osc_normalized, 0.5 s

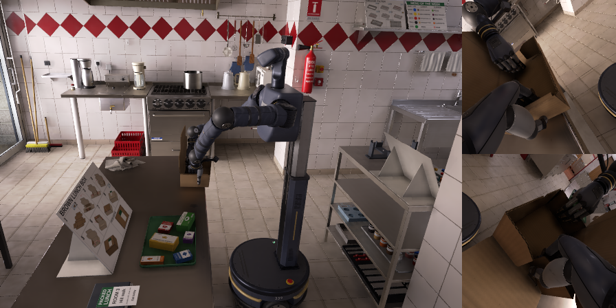R 496 -144 900, 16 0 -99, -12 99 -2, 0, tips 21 41 124, 21 54 127, 4 47 122, -11 47 119, -27 48 109. L 472 81 918, 0 0 -100, 2 100 0, 13, tips 16 -36 122, 21 -62 124, 4 -67 124, -12 -71 121, -27 -67 110. Base. Camera 538 1677 1740, -14 -91 -38, -99 14 3

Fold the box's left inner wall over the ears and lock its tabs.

[-0.001, -0.003, 0.001, 0.000, 0.000, 0.000, 1.00, -0.007, -0.006, 0.006, 0.000, 0.000, 0.000, 0.000, 0.000, 0.000, 0.000, 0.000, 0.000, 0.000, 0.000, 0.000, -0.003, 0.001, 0.023, 0.000, 0.000, 0.000, 1.00, 0.001, -0.055, -0.020, -0.004, 0.045, -0.010, 0.000, 0.034, -0.006, 0.000, 0.029, -0.003, 0.000, 0.020, -0.006, 0.000, 0.000, 0.000]
